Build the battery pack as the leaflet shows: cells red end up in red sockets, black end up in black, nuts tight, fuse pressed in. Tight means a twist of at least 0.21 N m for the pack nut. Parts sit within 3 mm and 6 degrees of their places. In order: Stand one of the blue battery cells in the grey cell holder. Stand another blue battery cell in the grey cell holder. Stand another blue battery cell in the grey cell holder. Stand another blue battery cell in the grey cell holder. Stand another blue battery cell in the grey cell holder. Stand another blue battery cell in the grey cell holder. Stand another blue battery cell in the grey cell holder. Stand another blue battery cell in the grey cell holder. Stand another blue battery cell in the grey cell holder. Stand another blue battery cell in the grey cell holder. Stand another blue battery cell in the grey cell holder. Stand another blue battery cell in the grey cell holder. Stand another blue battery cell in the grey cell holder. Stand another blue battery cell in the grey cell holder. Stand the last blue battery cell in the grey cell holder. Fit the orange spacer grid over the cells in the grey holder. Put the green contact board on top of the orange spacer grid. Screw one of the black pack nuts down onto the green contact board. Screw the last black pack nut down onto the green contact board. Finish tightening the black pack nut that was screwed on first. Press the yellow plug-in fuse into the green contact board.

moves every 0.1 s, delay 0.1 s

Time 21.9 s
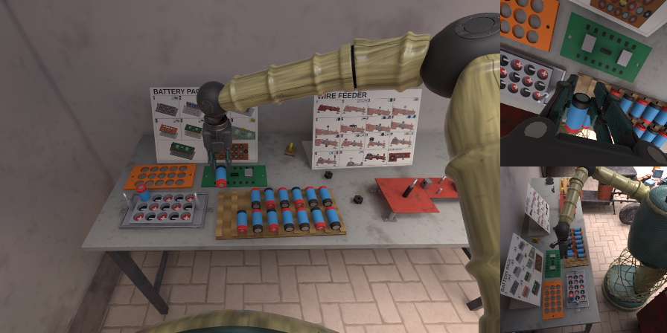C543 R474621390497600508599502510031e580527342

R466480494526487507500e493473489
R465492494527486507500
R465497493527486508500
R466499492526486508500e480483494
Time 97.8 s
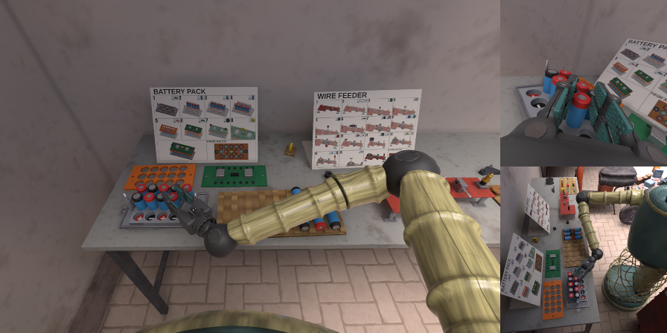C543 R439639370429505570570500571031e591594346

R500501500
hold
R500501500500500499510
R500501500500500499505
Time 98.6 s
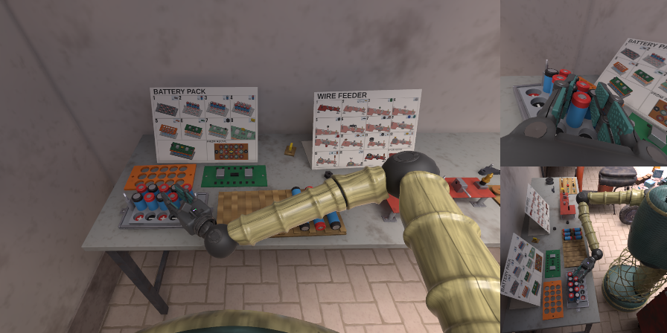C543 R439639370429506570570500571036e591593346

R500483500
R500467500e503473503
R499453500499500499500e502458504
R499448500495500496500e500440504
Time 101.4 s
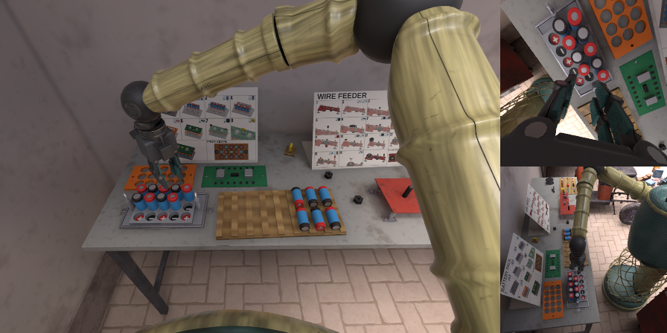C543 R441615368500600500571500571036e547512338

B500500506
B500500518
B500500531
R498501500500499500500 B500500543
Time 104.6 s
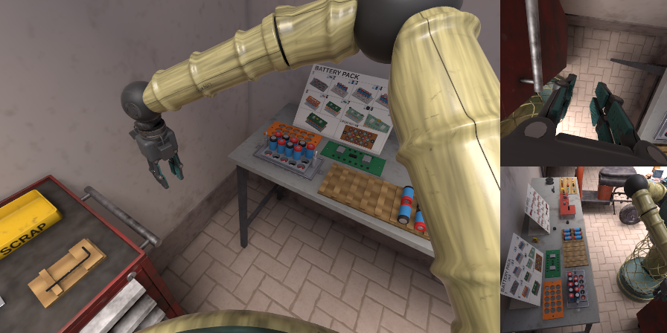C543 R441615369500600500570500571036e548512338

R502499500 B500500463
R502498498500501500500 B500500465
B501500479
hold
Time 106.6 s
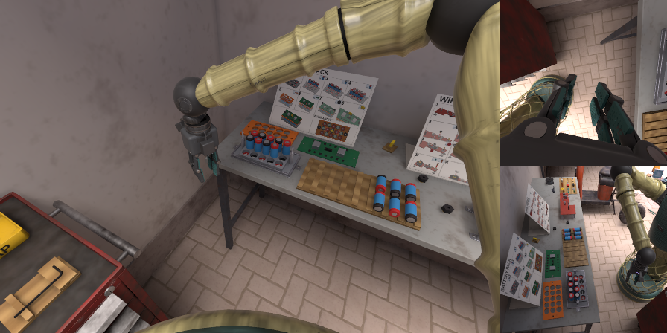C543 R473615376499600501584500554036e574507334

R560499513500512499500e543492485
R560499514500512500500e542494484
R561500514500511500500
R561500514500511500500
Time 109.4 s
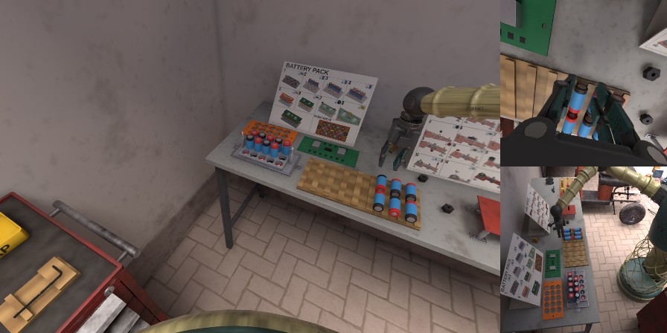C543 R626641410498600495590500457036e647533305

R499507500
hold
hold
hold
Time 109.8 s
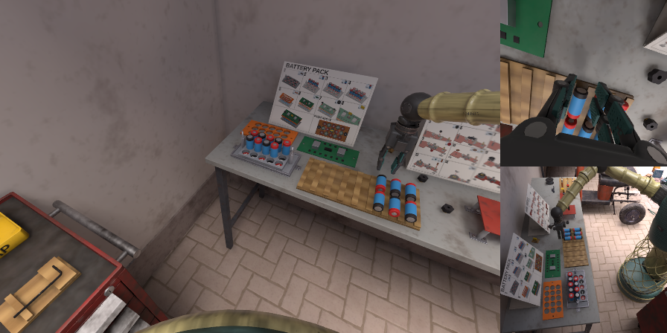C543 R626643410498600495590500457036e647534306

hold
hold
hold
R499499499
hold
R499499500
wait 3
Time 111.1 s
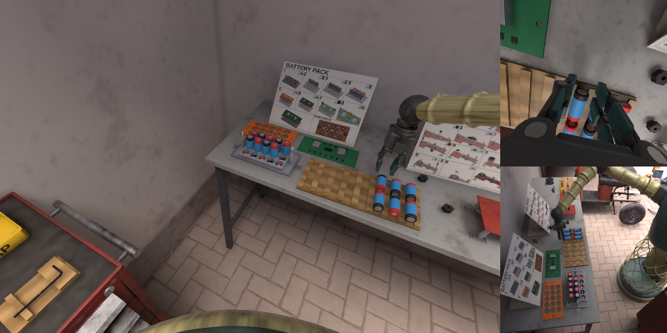C543 R625646410498600495590500456036e647536307

R499514500
R499514500
R500511500
R500508500
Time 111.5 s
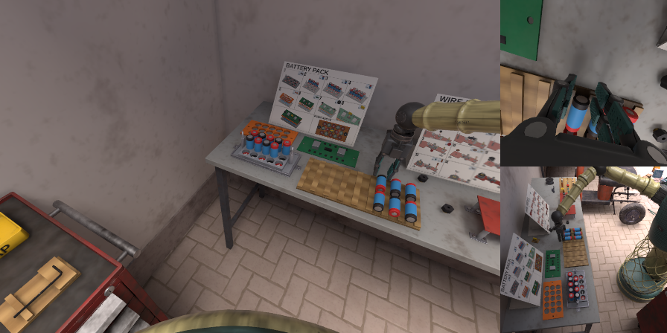C543 R625652410497600495590500456036e646539308

R499504500
hold
hold
R500499500500500500484
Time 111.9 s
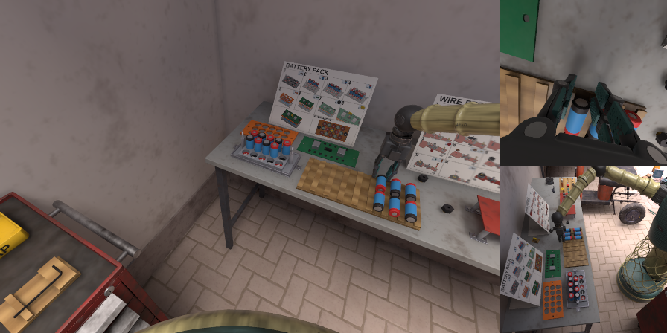C543 R625653410498600495590500456036e646539309

hold
hold
hold
hold
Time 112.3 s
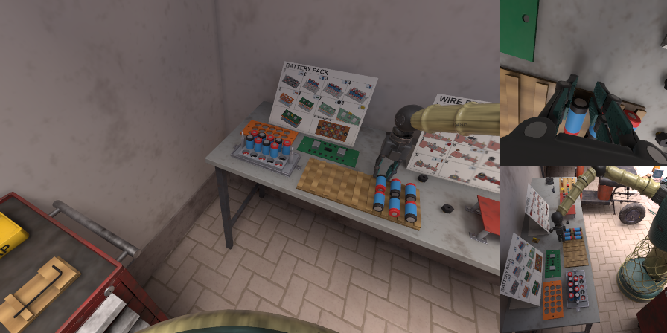C543 R626653410497600495590500456031e646539309

hold
R499478500
R498455500
R495438500502501499500e498465486
R489434501505501497500e496460484
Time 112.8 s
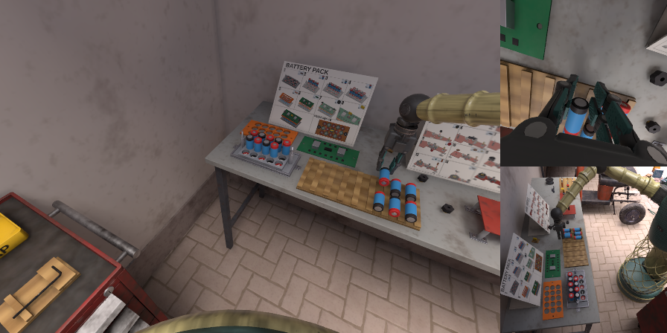C543 R625638410498600497590500455030e646531304

R476438506510501494500
R463448509516502490500
R452464511522502487500
R445478512526502486500
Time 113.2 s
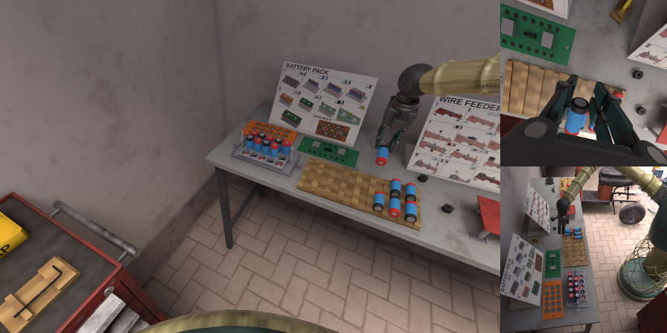C543 R610616414512597521588499453030e639510299

R447490511525502487500
R451496510523502488500e450465516
R454499509521502488500e449476521
R453499510521502488500e448486526
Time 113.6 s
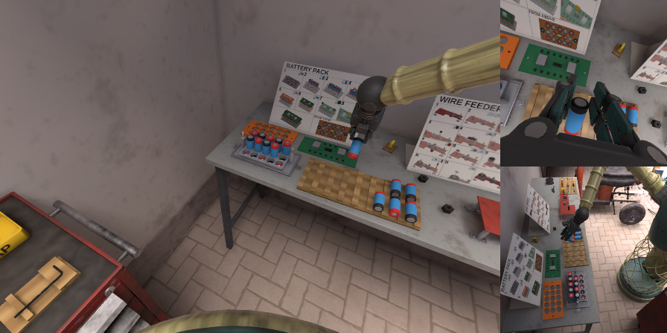C543 R589613419531580552586499450030e618495305

R451499510522502487500e448496531
R446499511524502485500
R441498513525502484500
R439498513525503484500
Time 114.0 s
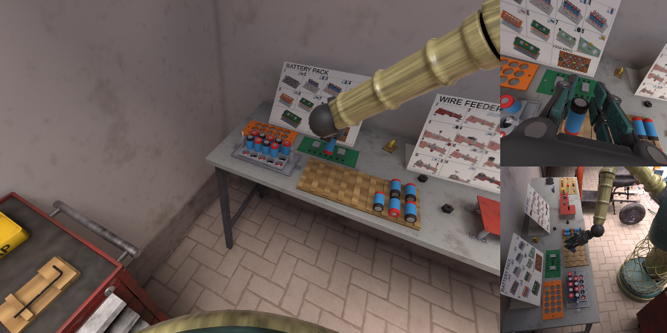C543 R566612423547550573584499446030e594496320

R440498513525503484500e420524540
R440502512524502484500e416532538
R441507511523502484500e420542535
R450518509520502487500e447556534
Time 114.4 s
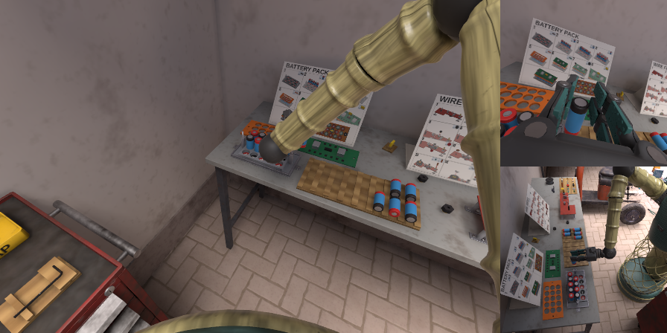C543 R541613429557510582582499443030e560509336

R462529506516502490500e466561530
R480535503510501494500e476552522
R491537501e486541515
R497527500501500499500e497527509
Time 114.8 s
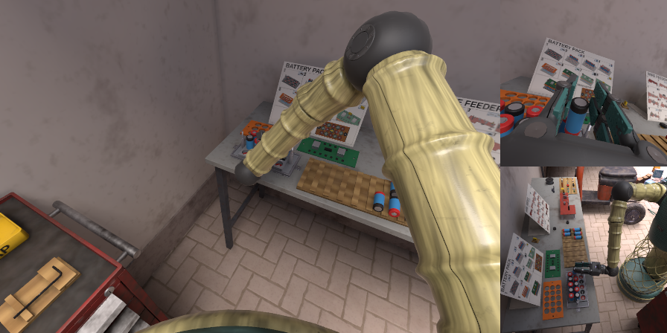C543 R530627430558492581581500441031e549530346

R500517499e505519506
R501508499e507509503
hold
hold
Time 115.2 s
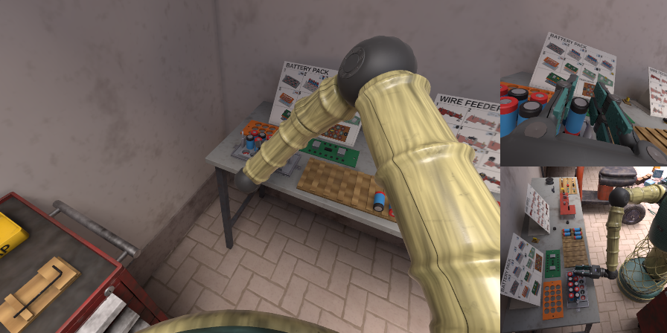C543 R530632430559492581581500441031e551535347

hold
R500500500
hold
hold
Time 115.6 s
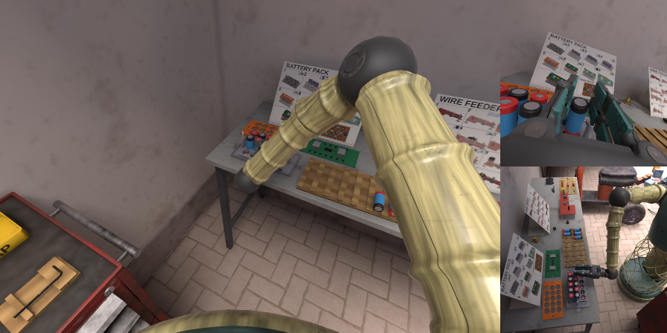C543 R530632430559492581581500441031e551535348

hold
R499503499502500501500
R499506498503499503500
R499506498
R500504499
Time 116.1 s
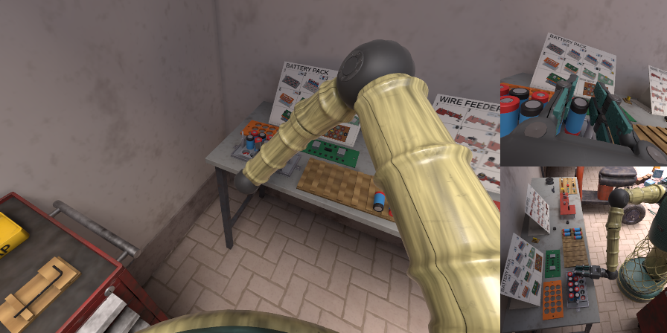C543 R530633430558491581581504442031e551537348

R499503499
R498502499
R498501498
R499500498
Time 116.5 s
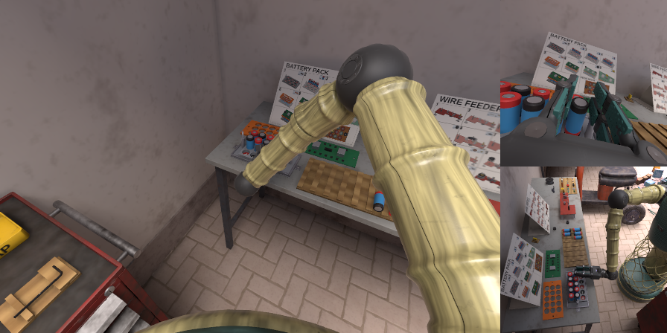C543 R530635429558491581581504442031e551538348

R499500498
hold
R499501499
R500502500
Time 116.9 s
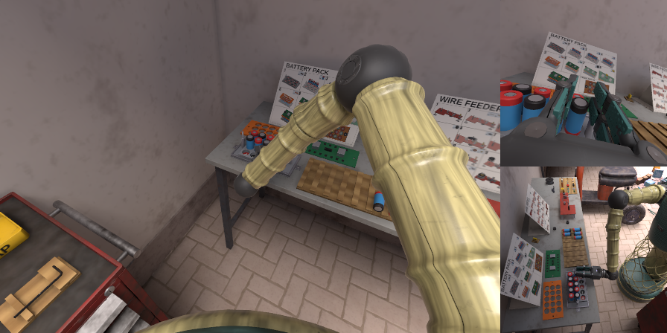C543 R529635429558491581581504442031e551539349

R502501502497500502500
R504500505494500505500
R505500506492500506500
R505500506493500505500
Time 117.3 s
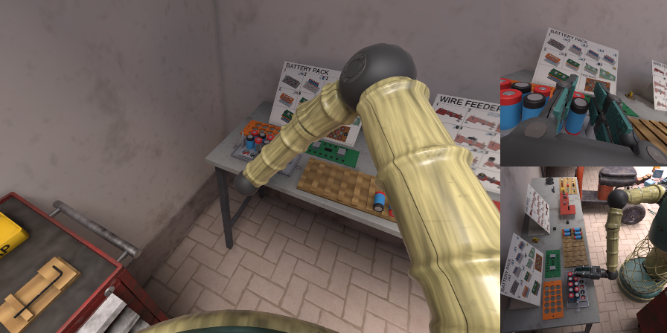C543 R530636430558499581581504442031e555537348

R503500504496500503500
hold
hold
R500501500500500500510
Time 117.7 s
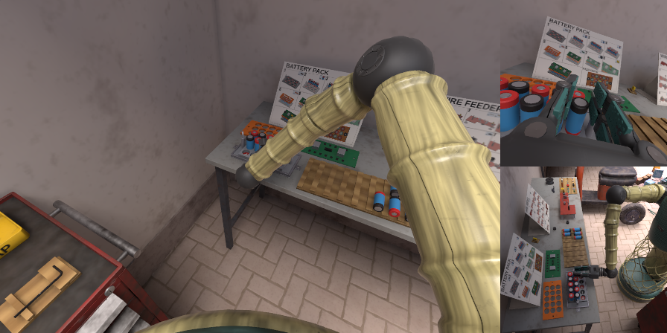C543 R531636432558505581581504441031e558535348

R500501500500500500505
hold
hold
R501499499
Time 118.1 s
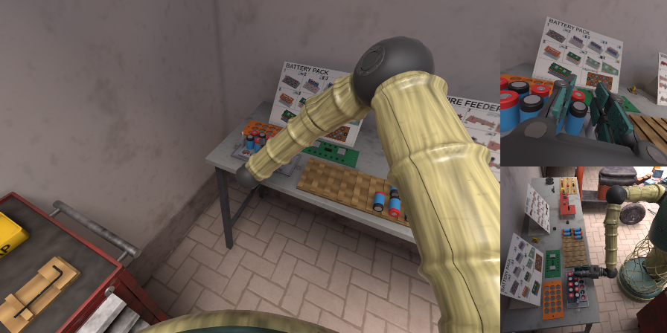C543 R531636432558505581581504441036e558535348

R506491498498500501500
R515481496495499503500
R531469492490499506500e541454480
R547462488485499508500e559444470
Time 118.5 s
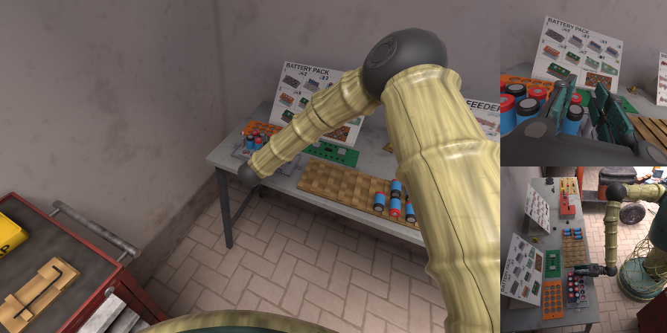C543 R534632431558509581581504442034e562530345

R557471485481498511500e572449463
R560489484478497513500
R561500484478497513500
R562503483478498513500
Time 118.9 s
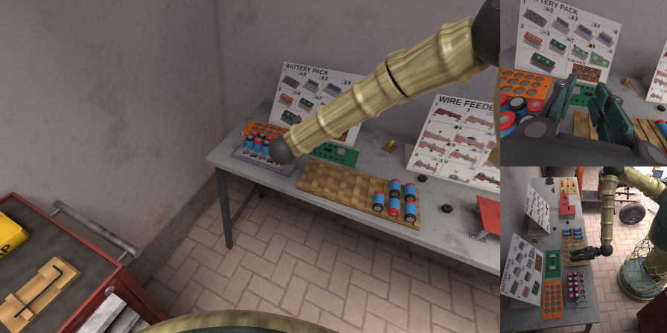C543 R560622424550543575583501445035e599508327

R562503482477498513500
R561502483477497513500e557488455
R558502484477497513500
R555501485478497513500
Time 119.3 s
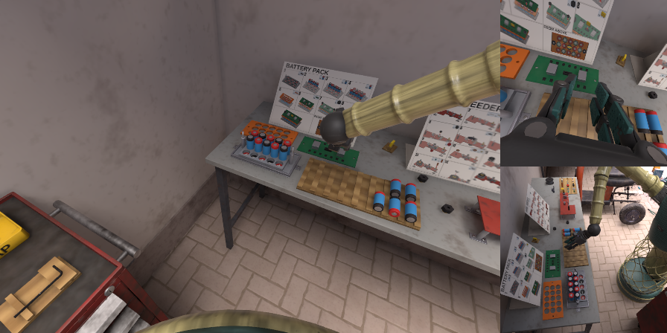C543 R586623417536573558585499448036e624504309

R553501485478498513500e544510468
R553501485478498512500e544521473
R555503485477497512500e543530477
R558504484476497513500e539537483
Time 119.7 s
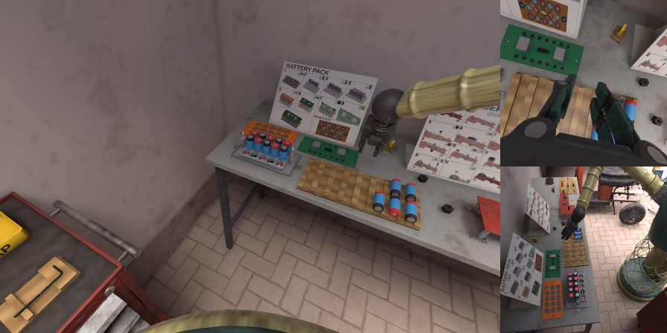C543 R607623411521591535587499451036e638508298

R556510484476497513500
R547520486479498511500
R534530490484498508500
R519535494491499504500
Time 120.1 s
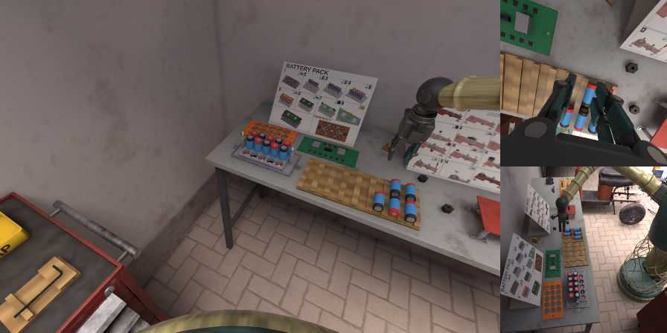C543 R630628405501600504590501455036e651524294

R507532497496500501500
R501523498
R500512499
hold
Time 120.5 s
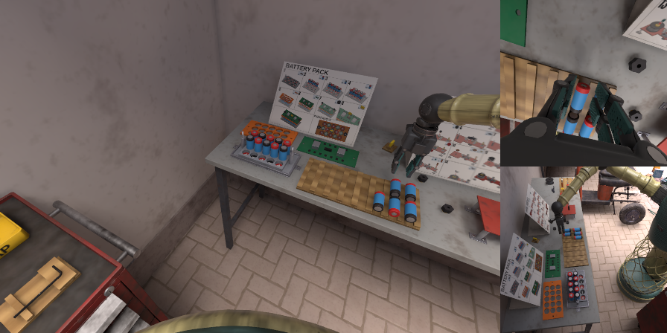C543 R635641403497600495590500456036e653533298

R499500500
hold
hold
hold
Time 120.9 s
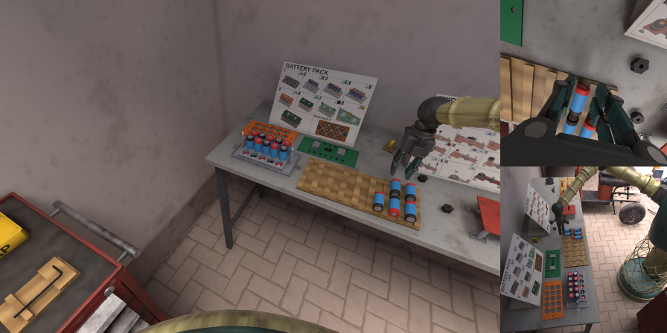C543 R635643403497600495590500456036e653533298

hold
R500505500
R500511500
R500513500500501500500
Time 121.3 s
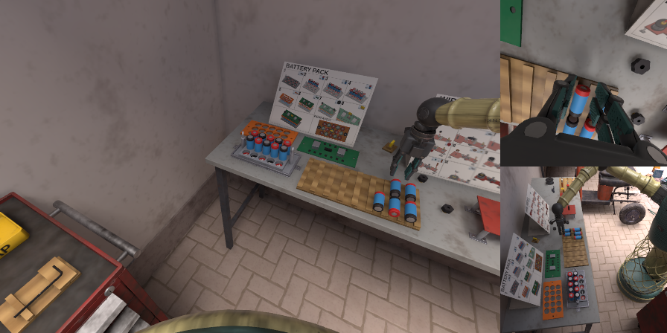C543 R635645403498600495590500456036e653535299

R500513500
R499514499
R499514500
R499511500
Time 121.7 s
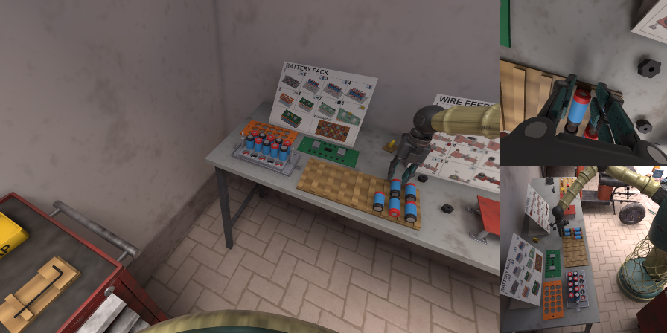C543 R635651403497600495590500455036e652538301

R499508500
R499504499
hold
R500499500
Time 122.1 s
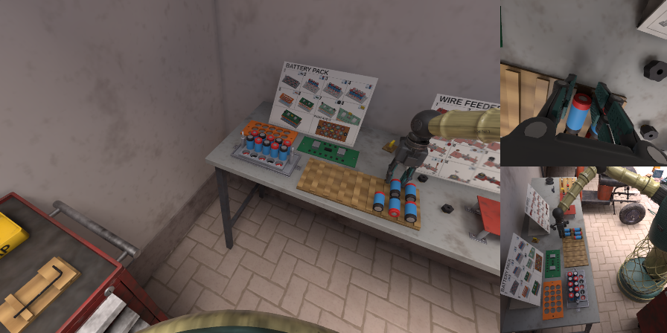C543 R635654403497600495590500455036e652539301

R500499500500500500484
hold
hold
hold
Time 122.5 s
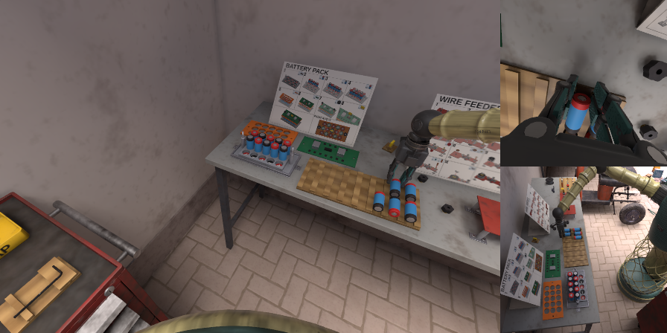C543 R635654403497600495590500455030e652539301

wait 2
R499477500
R498453501
R494435501502499499500
R487432503504498499500
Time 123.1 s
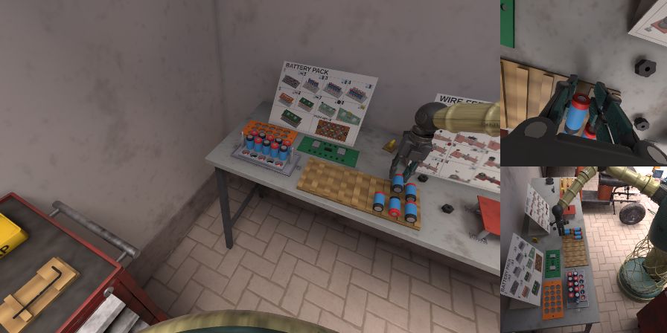C543 R635641403497600496590500456030e653531296

R473438508508496498500
R459450512512493497500
R446466515517491495500
R440481516520490495500
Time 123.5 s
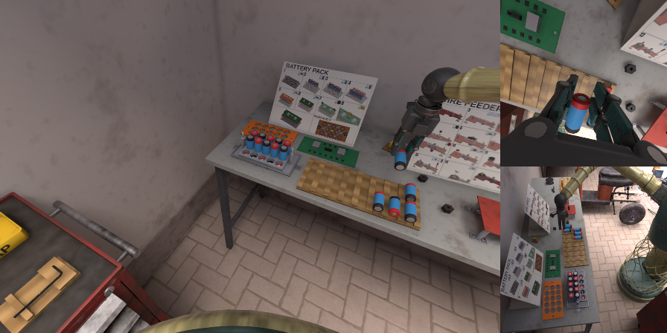C543 R624619406501600508592503462030e651520292

R438492516521490495500
R438498517521489496500
R437499517521489496500
R437499516520489496500
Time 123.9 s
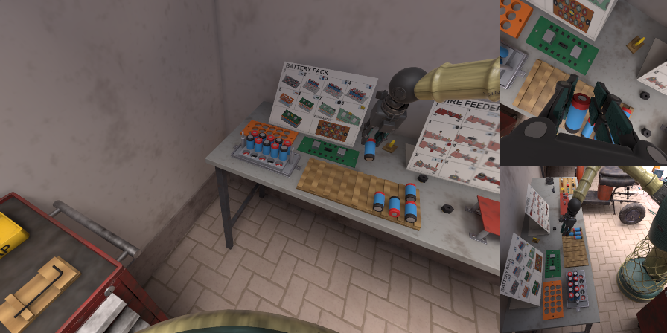C543 R595614415505591542598504479030e641508296

R439498515520490496500
R441499515519490496500e472493523
R441500515519490497500
R439500516520490498500
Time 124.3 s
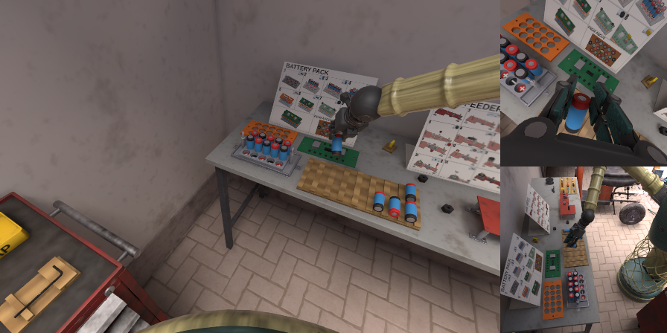C543 R569613422503575567600501495030e630506305

R437500517520490499500
R437500517520491500500
R436499516520491500500
R436499516520490500500
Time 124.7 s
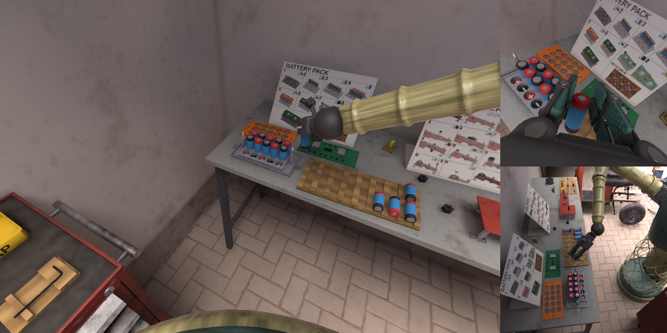C543 R542613428494553585600498508030e626522319

R437499516520490500500e481543532
R437500516520490500500e476543532
R437503515520491500500e472545532
R440508515519491501500e470546530
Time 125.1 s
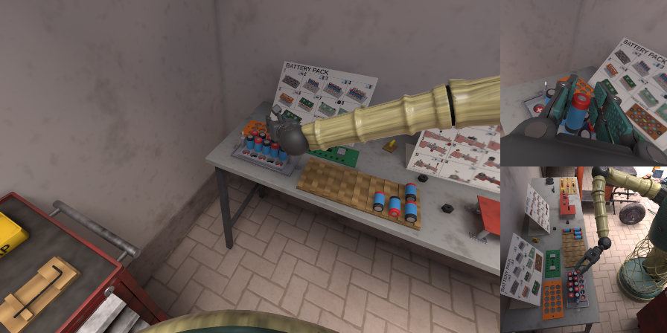C543 R514612436482527594598493521030e615539333

R450519512516492501500
R463530508512494500500
R480537505508497500500
R493538502
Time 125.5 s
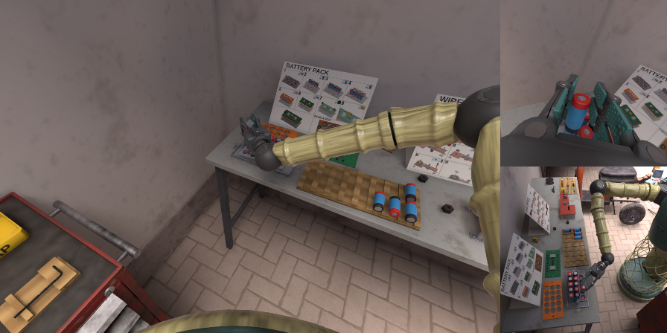C543 R495621440472507596595489529030e605558342

R499531500501499500500
R500520499
R501509500
R500503500
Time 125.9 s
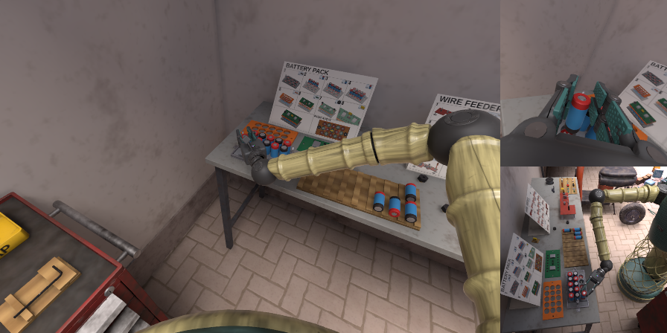C543 R494633440471506596595488530030e603566343

hold
hold
hold
R501502500
R501504501
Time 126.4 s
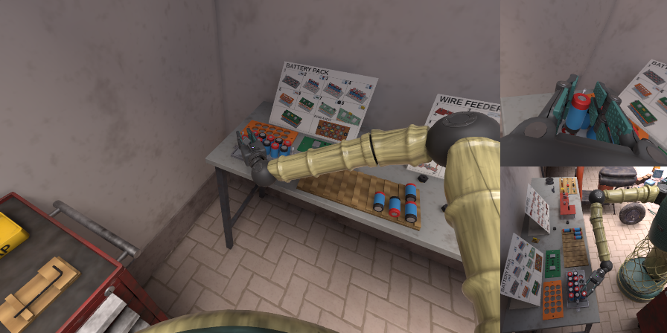C543 R494633441471506596595488529030e604566343

R501506501e498502501
R500505500
R499504499
R499503499
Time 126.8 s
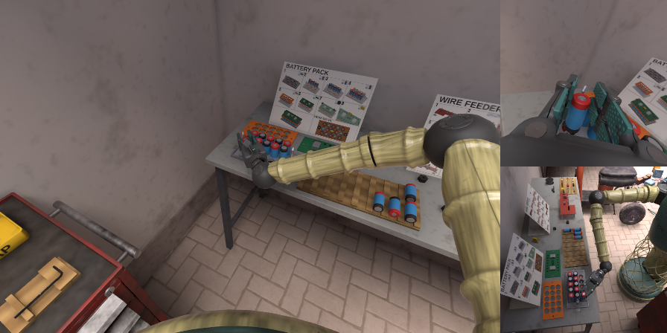C543 R495636441471506596595488529030e603568344

R498502499
R496503499
R495503499499500500500
R496503498
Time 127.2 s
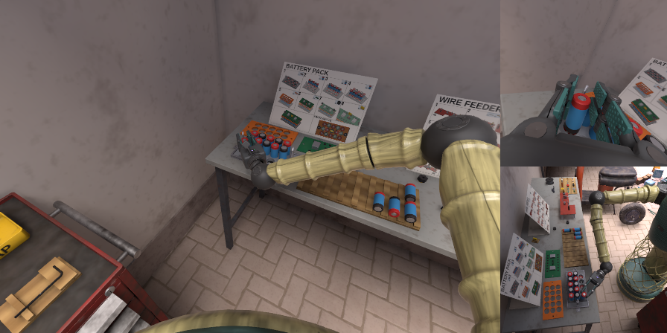C543 R494637441471506596595488529030e602568344

R497501499
R498501500500500501500
R501502501499500504500
R504502501498500507500
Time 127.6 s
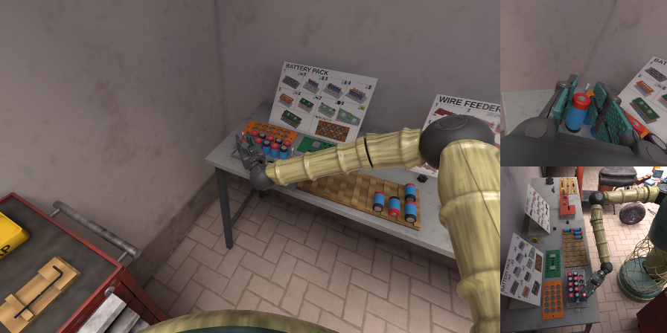C543 R493637441472506596595488529030e601569344

R505503502498500508500
R505503502498500508500
R503503501
R501504500
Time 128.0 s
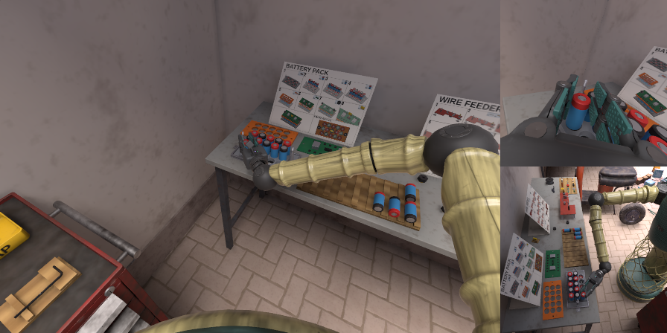C543 R496639441471506596596500529030e605573343

hold
hold
R500502501499500500510
R500502501499500500505
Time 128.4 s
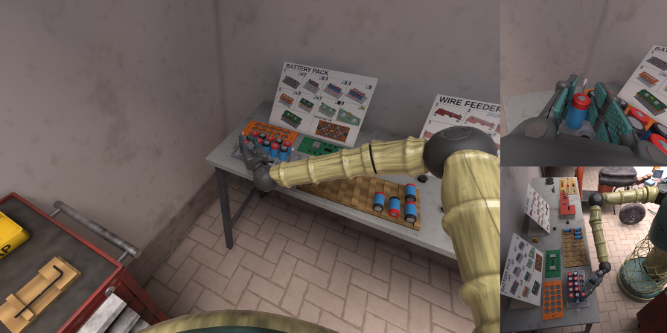C543 R496640441471506596596500529037e606574343

R500500500500500500500
hold
R500495499
R501488499500499499500
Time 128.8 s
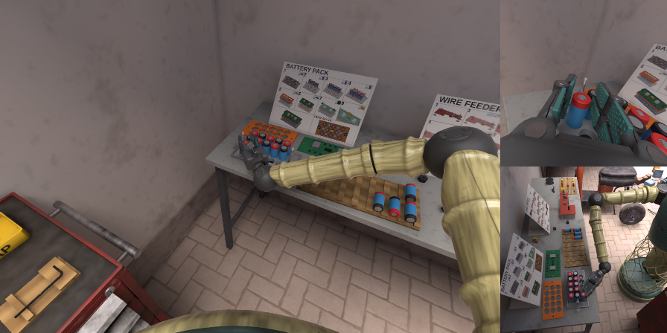C543 R496640441471506596596501529036e606574342

R507475496498495498500
R516461489496490495500e528452484
R527458482493484491500
R535468475490478488500
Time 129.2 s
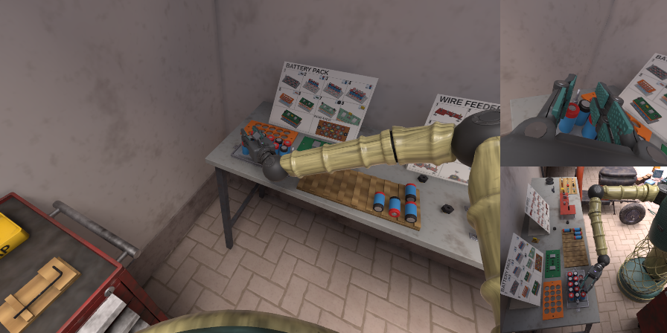C543 R502625437459514590591495542036e617555336

R541483472489474487500
R543496470488473486500
R543502470488473486500
R542503471488474486500
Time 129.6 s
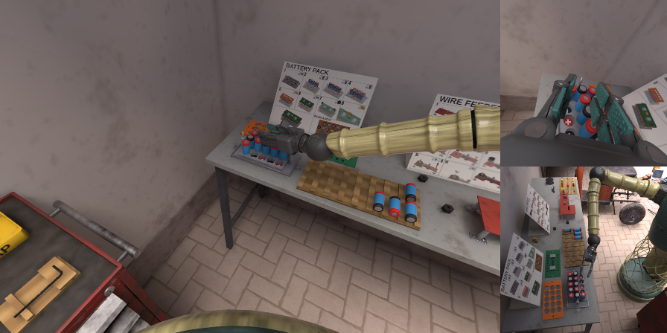C543 R519621424434537565566489574036e639544318

R543504471488474486500
R544504470488473485500e524500475
R545503469489472485500e515495482
R545502468490471485500e508491488
